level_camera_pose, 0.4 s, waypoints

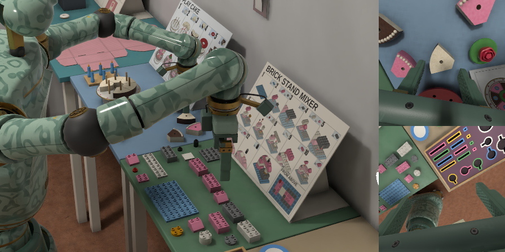R 74 741 1106, 0 100 0, 6 0 -100, 110. L -2 1018 1839, -1 100 0, 2 0 100, 56. Base. Camera 1081, 0 51 86, 100 -1 0
R518685526500600500506500400110 L500755710499600500502500600056 B500500500

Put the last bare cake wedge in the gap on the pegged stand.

L500765710500600500503500600056
